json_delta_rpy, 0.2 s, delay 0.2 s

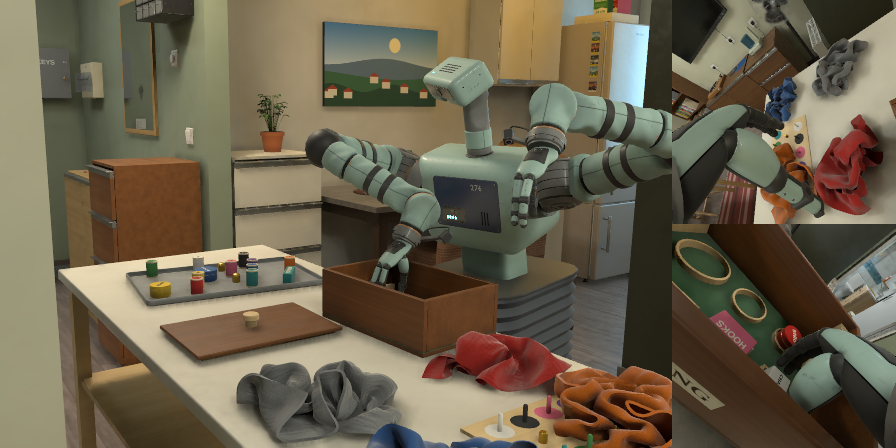R 442 31 40, -1 0 -100, 99 -12 -1, 38, tips 12 14 104, 17 65 105, 3 64 105. L 519 385 262, 0 0 -100, -96 -27 0, 81, tips 13 10 103, 18 -89 104, 3 -90 105. Base. Camera 1515 948 442, -69 -70 -17, -71 70 0

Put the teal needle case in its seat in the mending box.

{"right": {"position": {"x": -0.3, "y": -0.4, "z": 12.1}}}
